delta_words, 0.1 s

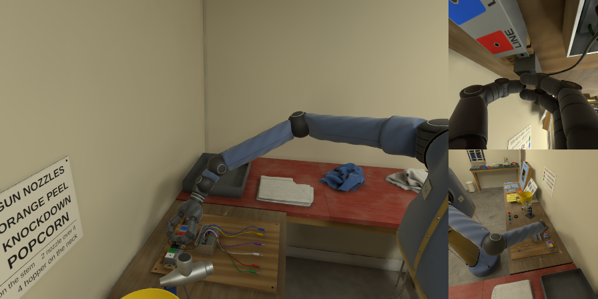R -192 778 1002, -43 67 -61, 82 0 -58, 0, tips 0 -11 159, 15 4 159, -15 4 158. Base. Camera 842, 0 36 93, 100 -1 0

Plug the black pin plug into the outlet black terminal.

R right 1 down 11 near 2 tipaway 0t500504497i500499499m500498500 B500500500
